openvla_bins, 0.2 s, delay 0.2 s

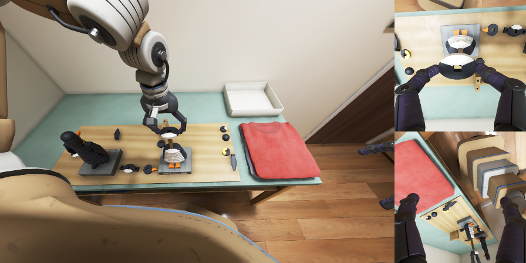R 406 95 299, -28 59 75, -50 58 -64, 126, tips 0 -74 146, 0 74 147. L -96 -3 428, 0 61 79, -100 2 -1, 55, tips 0 32 145, 0 -40 146. Base. Head 20 52. Camera 1359, 0 -61 -79

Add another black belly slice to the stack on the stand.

128 128 128 128 128 128 255 128 128 128 128 128 128 126 129 129 128 128 128 81 128 128 128 128 128 128 128 128 128 128 128
